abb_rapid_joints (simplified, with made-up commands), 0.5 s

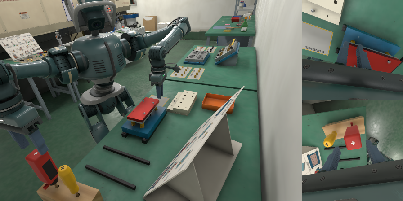R joints 121 59 -110 72 -77 102 -107, 493 -444 252, 0 1 -100, -88 -48 -1, 62. L joints 113 32 -109 111 -74 77 104, 405 97 141, 1 -1 -100, 50 -86 1, 20. Torso joints 353. Base. Camera 963 -400 565, -67 53 -52, 65 75 -9
T_ROB_R: MoveAbsJ [121.4,59.2,-109.7,72.2,-76.9,101.9,-107.0], v10, fine, tool0;
T_ROB_R: g_MoveTo 61.9;
T_ROB_L: MoveAbsJ [112.7,31.8,-108.7,110.8,-74.2,77.3,104.3], v10, fine, tool0;
T_ROB_L: g_MoveTo 20.2;
Set_torso [352.6];
Set_base [0.0,0.0,0.0];

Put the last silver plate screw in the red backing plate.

T_ROB_R: MoveAbsJ [121.2,59.3,-109.7,72.4,-77.0,101.7,-106.9], v10, fine, tool0;
T_ROB_L: MoveAbsJ [114.2,52.8,-114.8,122.0,-80.4,78.1,95.2], v300, fine, tool0;
Set_torso [354.1];
Set_base [-0.3,0.1,0.0];
